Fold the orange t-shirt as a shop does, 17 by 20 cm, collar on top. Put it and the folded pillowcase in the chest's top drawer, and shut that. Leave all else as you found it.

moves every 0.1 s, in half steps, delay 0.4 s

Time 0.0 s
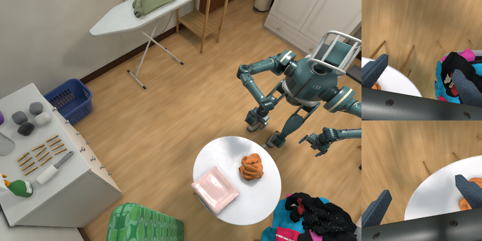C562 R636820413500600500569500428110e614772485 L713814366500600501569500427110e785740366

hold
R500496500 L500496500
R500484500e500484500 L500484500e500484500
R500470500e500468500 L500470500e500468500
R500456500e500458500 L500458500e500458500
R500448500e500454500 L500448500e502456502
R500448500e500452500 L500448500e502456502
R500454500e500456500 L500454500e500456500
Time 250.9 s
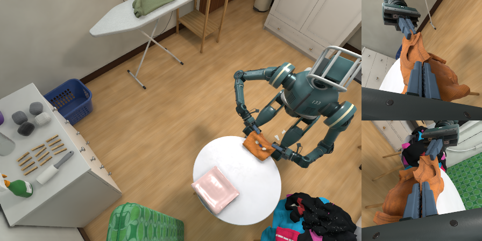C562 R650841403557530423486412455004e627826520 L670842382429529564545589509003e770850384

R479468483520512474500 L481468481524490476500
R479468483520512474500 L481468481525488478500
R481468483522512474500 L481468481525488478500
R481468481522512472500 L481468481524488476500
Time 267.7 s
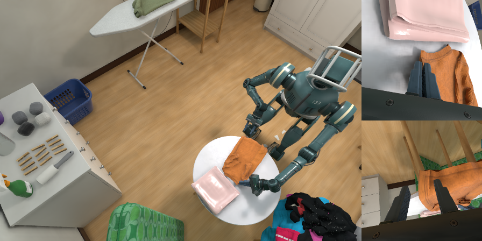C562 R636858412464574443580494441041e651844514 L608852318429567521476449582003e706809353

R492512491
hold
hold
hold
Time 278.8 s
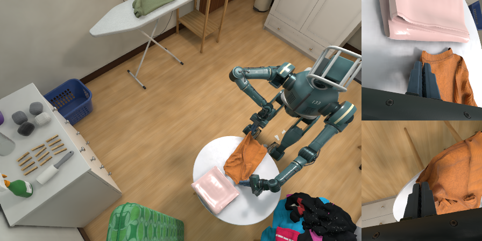C562 R638841407474591469569495427002e600769477 L608853318429567521476449582003e706809353

R525524480521500519500
R525530482519500517500
R525532482517498517500
R520538485512498514500
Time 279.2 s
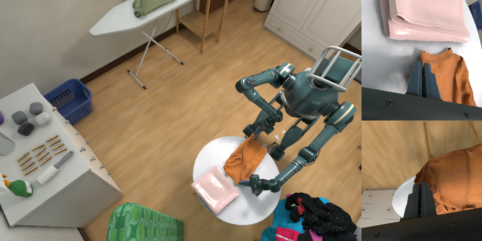C562 R643843402458589485567520429002e607766453 L608853318429567521476449582003e706810353

R514540488508500509500
R507536491505500505500
R505526493
R502514498502500502500
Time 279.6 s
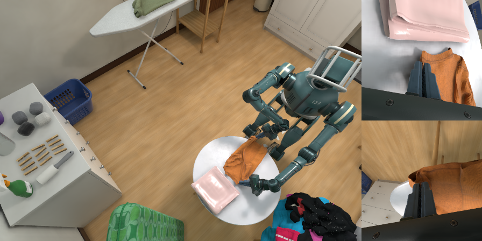C562 R648850398447584497564538433002e618770436 L608853318429567521476449582003e706810353

hold
R500500500
hold
hold
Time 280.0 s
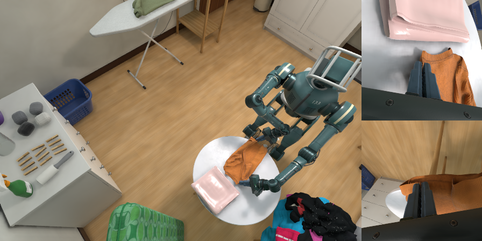C562 R650856396443582500562542434002e623776430 L608853318429567521476449582003e706810353

hold
R500500500500500500516
hold
hold
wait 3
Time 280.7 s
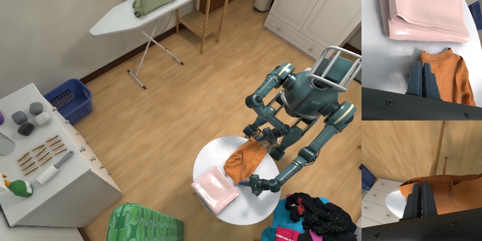C562 R650856396443582500562543434008e623776430 L608853318429567521476449582003e706810353

hold
R506486499500500500504e502484498
R510472498500500498511
R507458495499500496500
R497454492496502490504
R476458488493502483500
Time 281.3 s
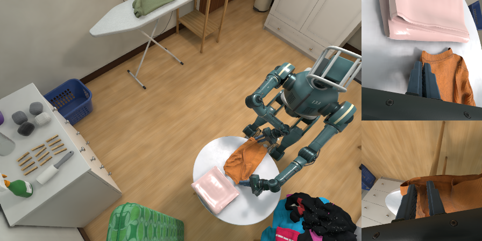C562 R650856396443582500562543434018e623776430 L608853318429567521476449582003e706810353

R457466483490502477503
R446472480490502473500
R444478479490502473500
R443490475493502479500
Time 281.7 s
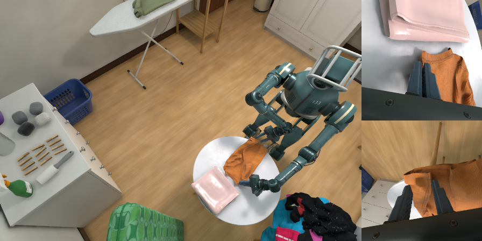C562 R650847395448585499564538433033e622771432 L608853318429567521476448582003e705809353

R443502471493502483505
R440506469493502483500e481508535
R440506467493502483500
R440506467493502485500
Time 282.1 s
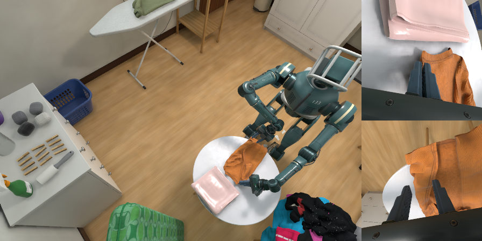C562 R639842391465593493568521430036e611768446 L608852318429567521476449582003e705809353

R444506469493502485503
R453506475496502487500
R465504483496502490500
R482502491
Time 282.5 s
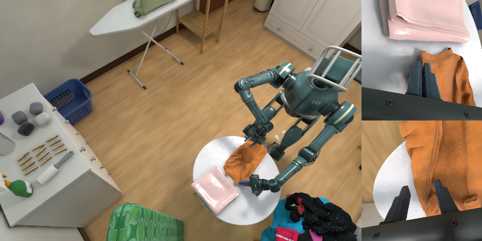C562 R627843384476597489569509429041e606770454 L608853318429567521476449582003e706809353

hold
hold
hold
R498506498
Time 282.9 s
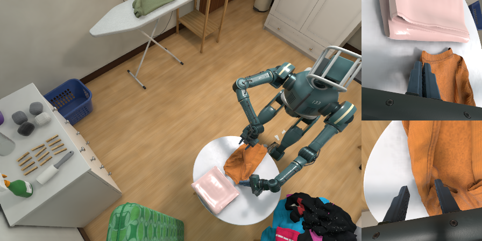C562 R618844379484598486569501427044e605773457 L608853318429567521476449582003e706809353

R498512498
R495520497
R493526495
R493528495
R493528497
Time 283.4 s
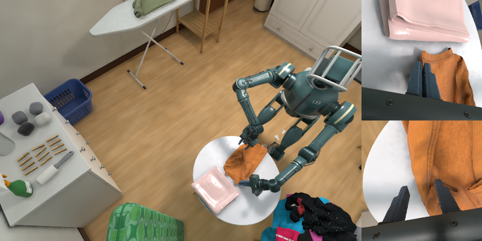C562 R618844379485598486569500427044e605774457 L608853318429567521476449582003e706809353

R493528495
R495528495e504508489
R495522497
R495514497
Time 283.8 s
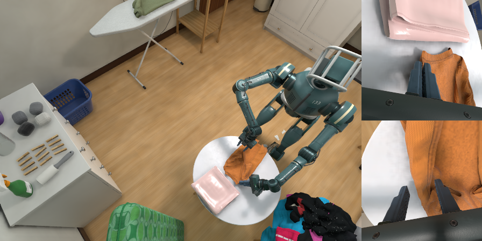C562 R617849378485598486569501427044e605777456 L608853318429567521476449582003e706809353

R498508498
hold
R500500500
hold
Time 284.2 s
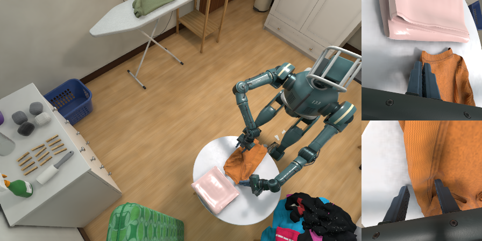C562 R615855377484598486569501427044e606779455 L608853318429567521476449582003e706810353

R500500500500500500475
R502500498
R502500498500500500460
R504500497500500500466
R504500497
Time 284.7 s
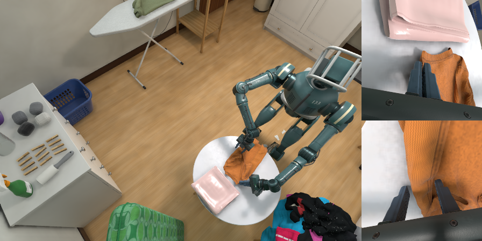C562 R615856377484598486569500427044e606779455 L608853318429567521476449582003e706810353

hold
hold
hold
hold
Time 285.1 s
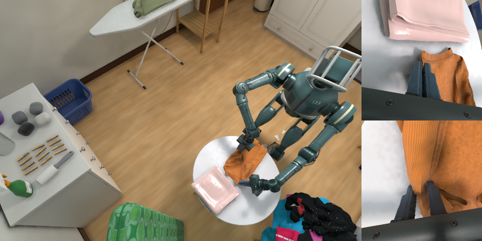C562 R615856377484598486569500427020e606779454 L608853318429567521476449582003e706810353

hold
R496496503495500497500
R493490507490500491500
R486484512486500486500
R484480517483500484500
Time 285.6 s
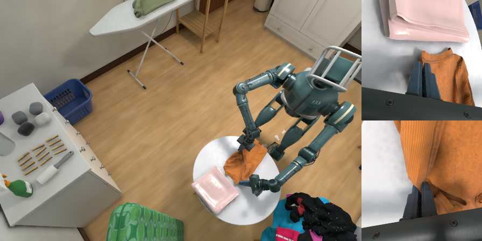C562 R616856376484598486569500427004e606779454 L608853318429567521476449582003e706810353

R481484521483500483500
R479490522483498483500
R481492519485500484500
R486490516490500489500
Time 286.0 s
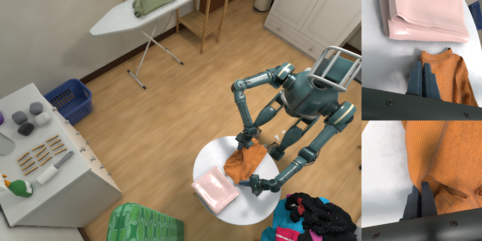C562 R613854378491597478568490428003e604780460 L608853318429567521476448582003e706810353

R499486504503500504500
R509484490517500516500
R516482483524500522500
R514484484524500522500e519468430
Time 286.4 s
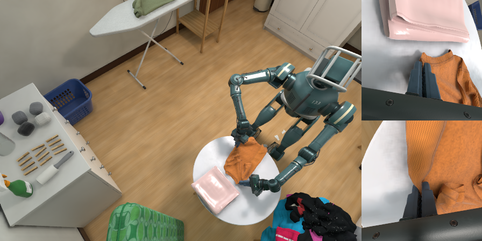C562 R610851382502595468566474430003e600781472 L608853318429567521476448582003e706810353

R514494486524500522500e523470431
R516502483524500522500
R516506483524500522500
R516504483524500522500
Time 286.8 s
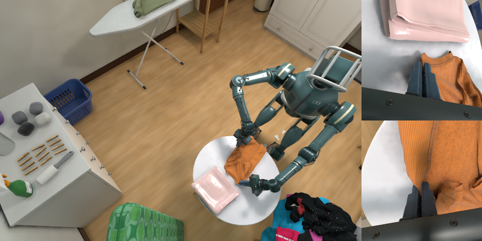C562 R611848381492597479569490428003e601778467 L608853318429567521476449582003e706810353

R516506483522500525500
R514510484524500524500
R514516486524500522500
R514522488524500520500
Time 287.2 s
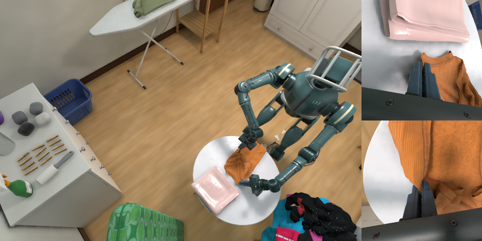C562 R614848377476597496568514428003e607774452 L608853318429567521476449582003e706810353

R512518488517500519500
R509512490512500514500
R503506495507500507500
hold
